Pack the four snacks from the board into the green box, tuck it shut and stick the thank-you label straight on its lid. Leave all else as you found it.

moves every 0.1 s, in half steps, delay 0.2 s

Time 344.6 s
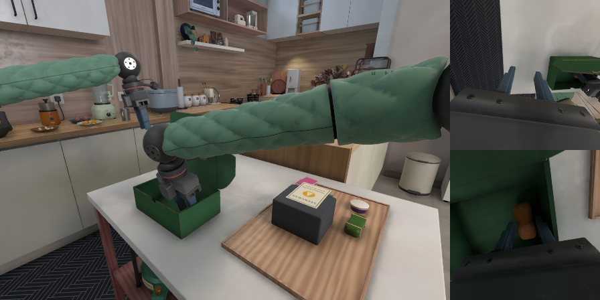C518 R474586371517597520576500435044e571502297 L428542437517599499560489421040e330510349

R544396464e540454462
R577418453e563468446
R606446447e583484431
R621470449499502502500e590500424
R627484456e591510419
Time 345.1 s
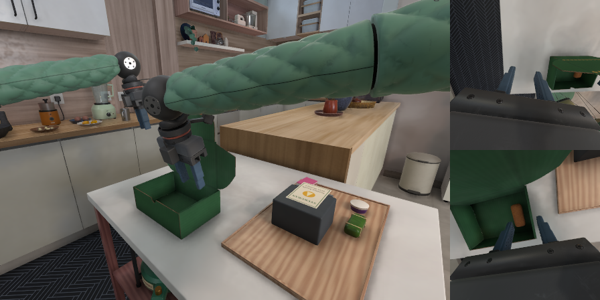C518 R482561364517596520576500435048e579488288 L428542437517599499560489421040e330510349

R630494465500502500500e583518421
R630502472498504499500e577522422
R629510477498504499500e567526427
R634514480500504500500e566526421
R631518482500504500500
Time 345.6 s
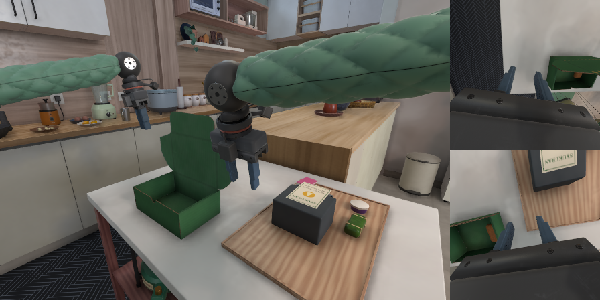C518 R513557354517597520575500434048e603489265 L427542437517599499561489421040e330510349

R632518483
R634522484501504498500e548534429
R630524487501504498500e539528435
R623526489500504500500e532526442
R615528494500504500500
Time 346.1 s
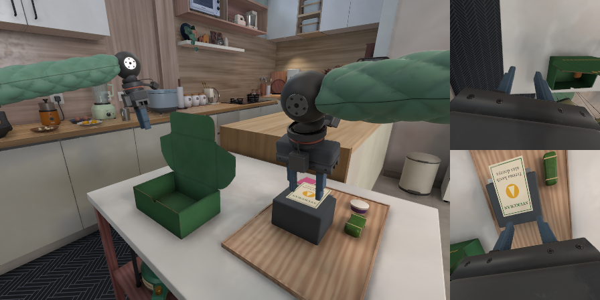C518 R548563350517597519573500432048e619495243 L428542437517599499560489421040e330510349

R593530502500504500500
R570532511
R544528513501502498500
R527522511
R513510506
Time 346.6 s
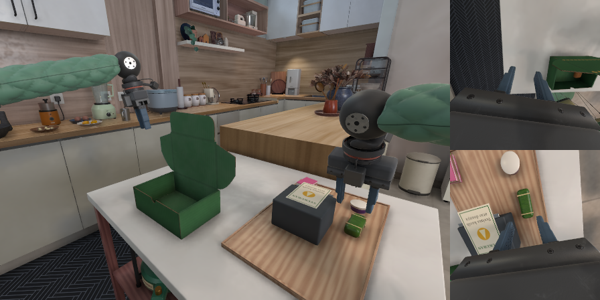C518 R572570350518597518571500429048e626502230 L428542437517599500561489421040e330510349

hold
hold
hold
hold
hold
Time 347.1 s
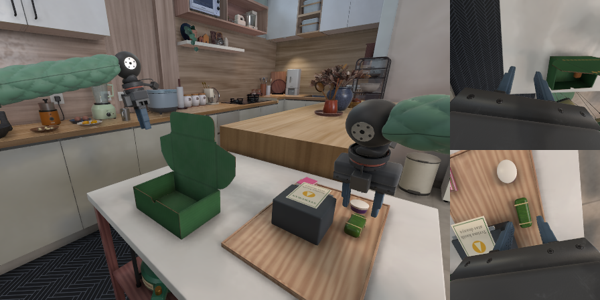C518 R578574352518597518570500429048e626503230 L428542437517599499560489421040e330510349

R502516504
R506534509500498500500e493516524
R509550511e493518524
R510552510500498500500
R509548508
R508536506
